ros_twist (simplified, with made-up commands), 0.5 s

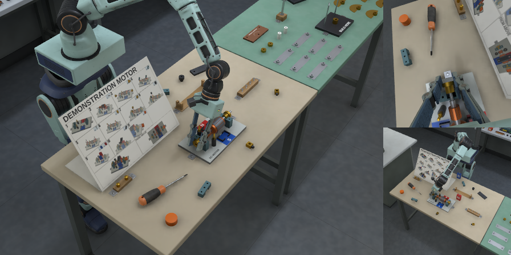R 571 17 61, 0 -43 -90, -100 0 0, 29. Base. Camera 1276 -914 1301, -43 56 -71, 79 61 0

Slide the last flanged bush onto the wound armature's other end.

twist: {linear: {x: -0.002, y: 0.001, z: 0.007}, angular: {x: 0.00, y: 0.00, z: 0.00}}
gripper: {position: 0.027}
cmd_vel: {linear: {x: 0.000, y: 0.000}, angular: {z: 0.000}}
